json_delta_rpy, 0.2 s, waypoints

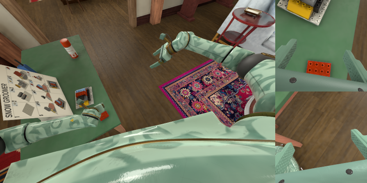R 567 -235 224, 30 57 -76, 89 -46 0, 110. L 378 203 86, 56 19 -81, 33 -94 1, 90. Base. Camera 113 -15 685, 47 -11 -88, -23 -97 0

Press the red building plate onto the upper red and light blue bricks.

{"right": {"position": {"x": 0.3, "y": -0.2, "z": -0.3}}, "left": {"position": {"x": -38.2, "y": -25.1, "z": -22.4}, "rotation": {"roll": 0.0, "pitch": 0.0, "yaw": 2.6}}, "base": {"forward": 0.2, "left": 0.1, "turn_left": 0.0}}
